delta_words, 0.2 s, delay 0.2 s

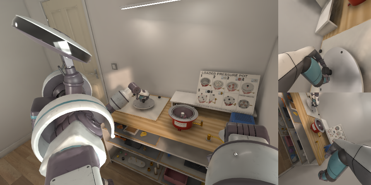R 338 502 359, 46 89 -6, 11 1 99, 34, tips 21 21 153, 21 96 155, 9 54 93. L -25 744 1245, -17 88 44, -93 0 -36, 15, tips 21 -32 153, 26 -82 155, 8 -54 85. Base. Camera 1640, -5 46 88, 100 10 0

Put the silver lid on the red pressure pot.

R down 1 near 2 tipaway 0t500500500i500500500m500500499 L right 58 up 55 near 60 cw 4 close 15t505460485i505540483m500500495 B500500500
